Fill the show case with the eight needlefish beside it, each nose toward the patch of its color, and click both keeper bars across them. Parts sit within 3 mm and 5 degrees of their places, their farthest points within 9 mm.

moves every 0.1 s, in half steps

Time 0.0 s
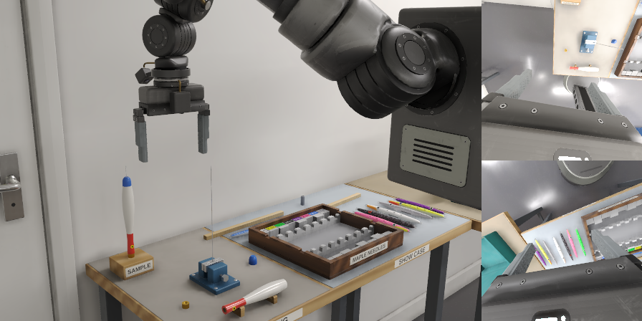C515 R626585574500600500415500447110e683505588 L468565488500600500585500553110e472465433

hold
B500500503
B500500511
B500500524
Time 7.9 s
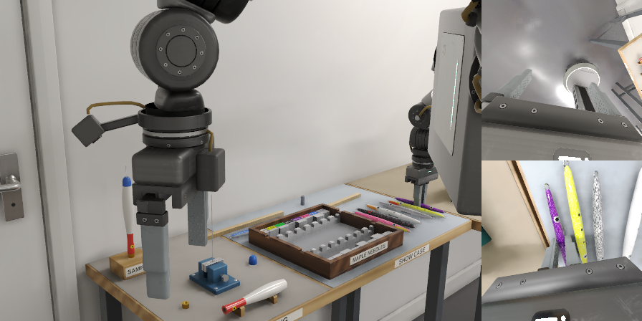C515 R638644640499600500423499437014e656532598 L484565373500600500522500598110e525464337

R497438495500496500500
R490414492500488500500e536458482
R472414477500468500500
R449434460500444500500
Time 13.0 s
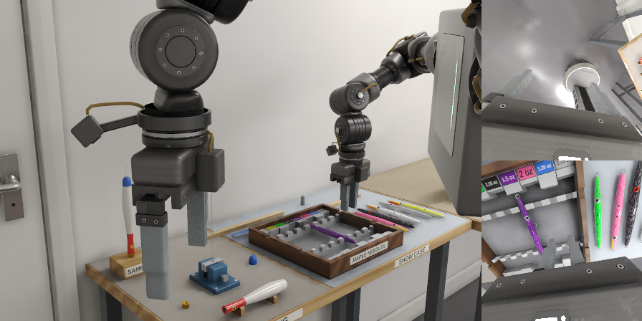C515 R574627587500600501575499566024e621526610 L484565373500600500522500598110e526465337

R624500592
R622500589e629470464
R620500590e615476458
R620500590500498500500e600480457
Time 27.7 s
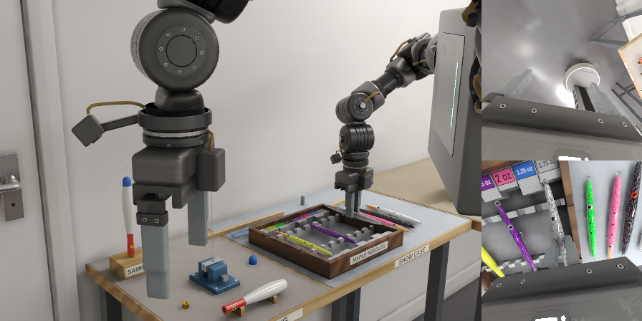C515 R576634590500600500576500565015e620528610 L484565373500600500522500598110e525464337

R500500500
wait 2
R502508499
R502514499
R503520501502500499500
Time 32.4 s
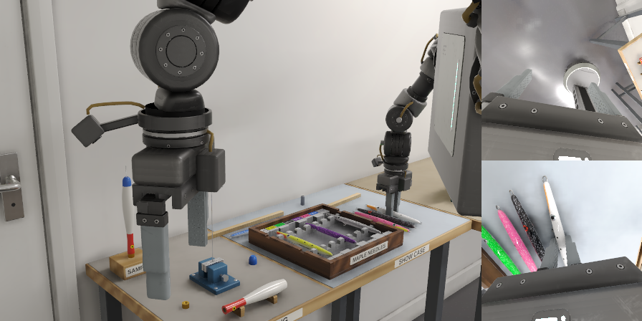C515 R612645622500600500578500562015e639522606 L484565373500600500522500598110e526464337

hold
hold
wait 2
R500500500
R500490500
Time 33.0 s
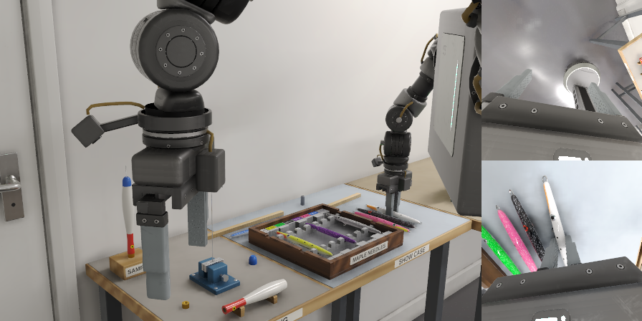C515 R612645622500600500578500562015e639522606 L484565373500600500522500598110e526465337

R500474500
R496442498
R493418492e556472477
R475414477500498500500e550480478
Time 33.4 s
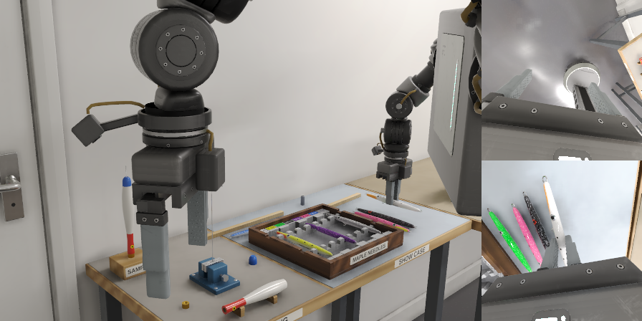C515 R611634622500600501578500562015e646518604 L484565373500600500522500598110e526464337

R452432458e522490490
R423460436
R402484420
R391498409
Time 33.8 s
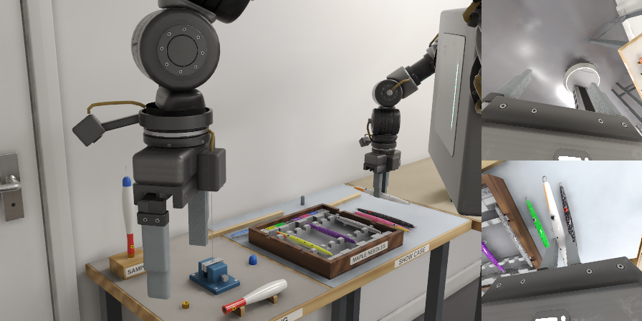C515 R597627609500600501578500563015e646518604 L484565373500600500522500598110e526464337

R389500405500498500500
R391500404
R391500404
R389500405498498501500
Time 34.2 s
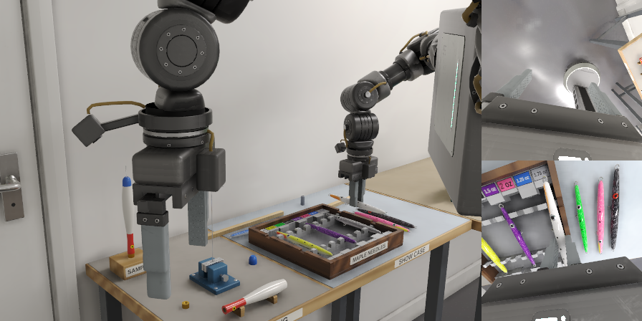C515 R576627590500600501577500564015e626524610 L484565373500600500522500598110e526464337

R389500405
R390500407e351536499
R389500405500498500500e340530487
R390498407
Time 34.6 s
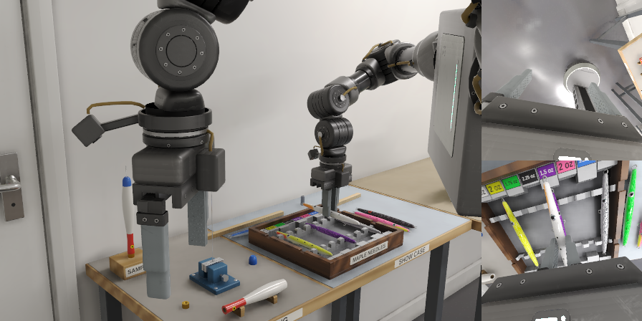C515 R554627572499600500576500565015e599532610 L484565373500600500522500598110e526465337

R392500406
R397506412
R410514421e374510451
R437524444e407506457
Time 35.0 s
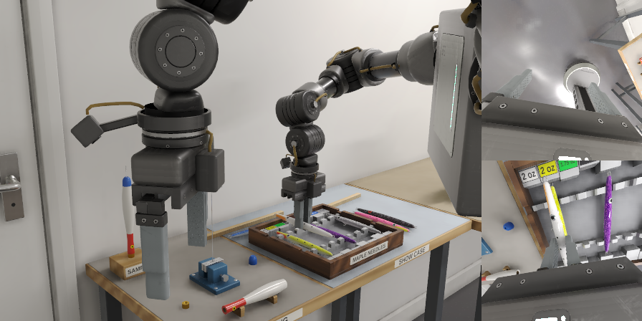C515 R536629556500600501576500565015e571536601 L483565373500600500522500598110e526465337

R463530468
R486528488
R495520496
R500510500
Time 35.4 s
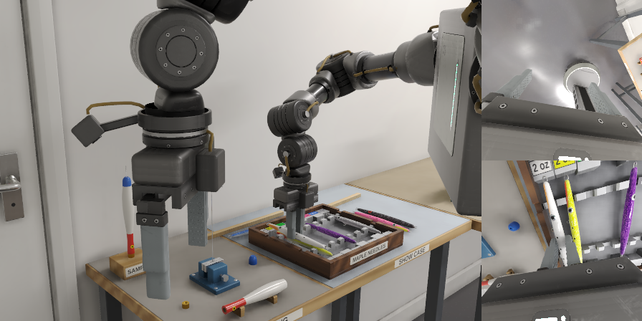C515 R532633553500600500576500565015e564538597 L484565373500600500522500598110e525464337

hold
R500502500
hold
hold
hold
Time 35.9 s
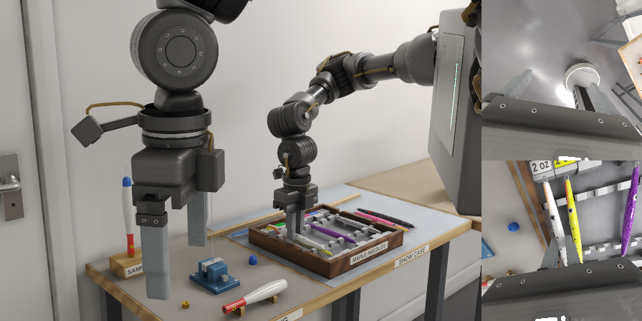C515 R532634553499600500576500565015e564539597 L484565373500600500522500598110e525464337

R503508501499498498500
R503516501
R502520499
R499520498
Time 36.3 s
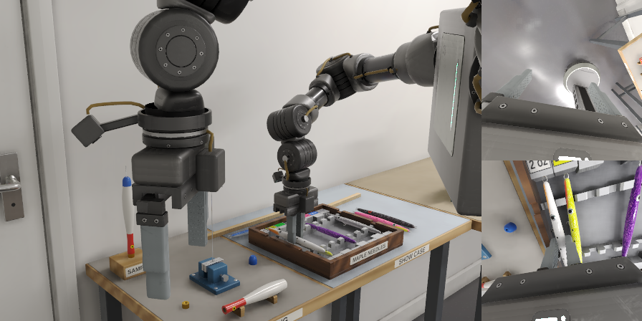C515 R533637553500600500575500566015e564540597 L484565373500600500522500598110e526464337

R497516499
R499512498500500500510
R500506500500500500505
hold
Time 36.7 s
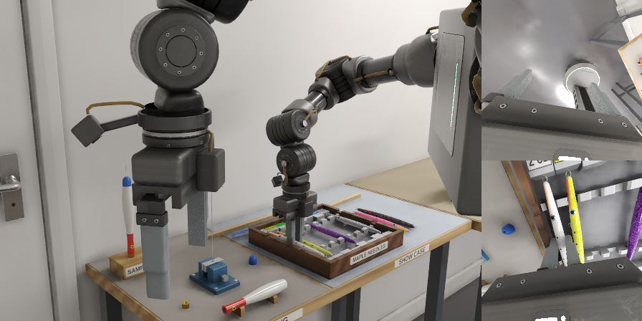C515 R532639553500600500575500566015e563542596 L484565373500600500522500598110e526464337

hold
hold
hold
R501500502
R501494502
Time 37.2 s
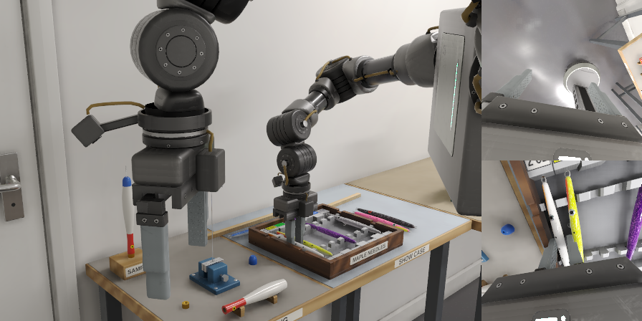C515 R532639553500600500576500566020e564542597 L484565373500600500522500598110e525464337

R501488502
R503480501
R503472501500500500503
R510456508
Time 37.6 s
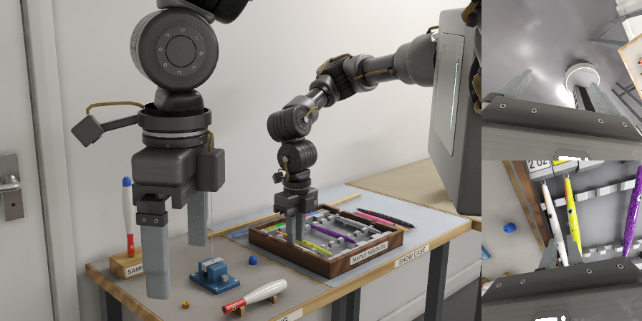C515 R533636553500600500575500566020e564540597 L484565373500600500522500598110e526464337

R522444517
R552454541
R580474565
R601490585
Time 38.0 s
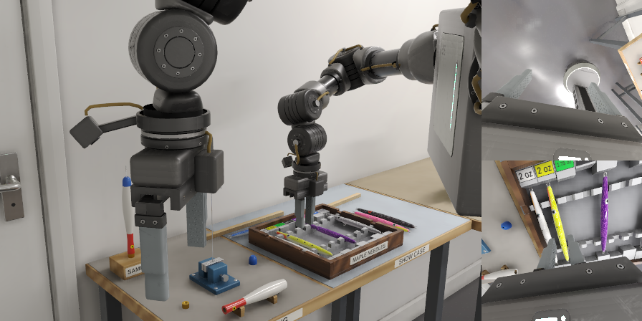C515 R539628558500600500575500566023e575534604 L483565373500600500522500598110e525464337

R609498591
R614500591
R613500589
R614498591
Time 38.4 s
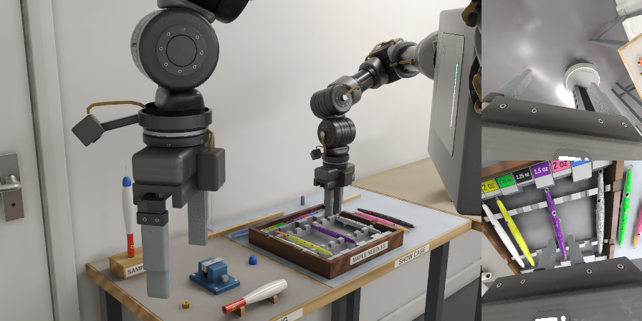C515 R562627578500600500575500566023e605530611 L484565373500600500522500598110e525464337

R612500592
R613500594
R613500594e629468475 Le500500500
R612500592
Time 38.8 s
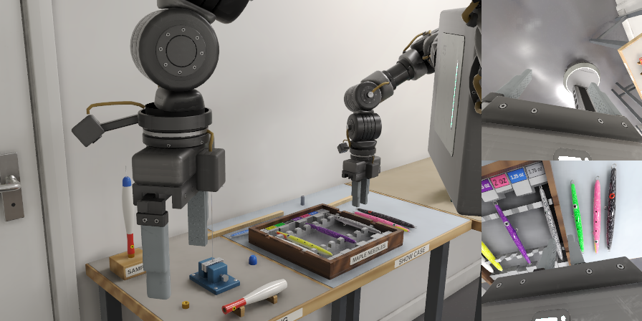C515 R584627596500600500575500566023e632523609 L484565373500600500522500598110e526464337

R608502590
R595514579
R576528562
R548540539
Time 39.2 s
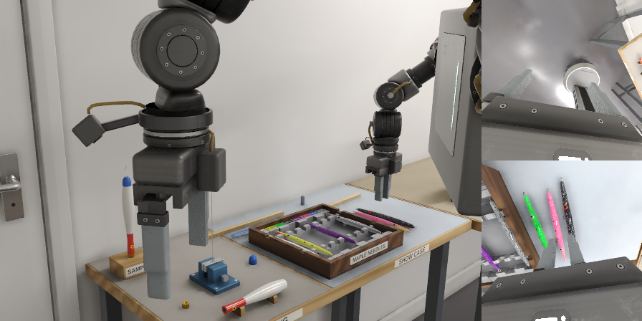C515 R602630611500600500575500566023e647519604 L484565373500600500522500598110e526465337

R523540519
R507532508
R501518502
hold
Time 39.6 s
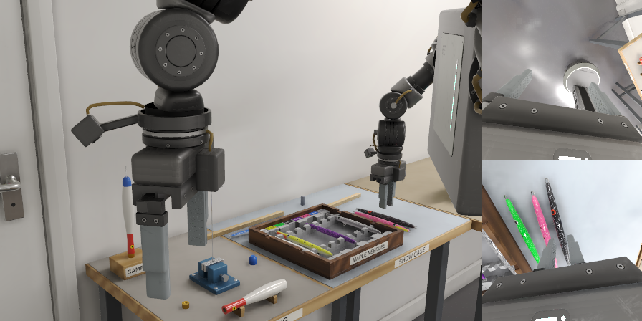C515 R605636614500600500575500566023e645520605 L483565373500600500522500598110e526464337

hold
hold
hold
R497516499500498500500
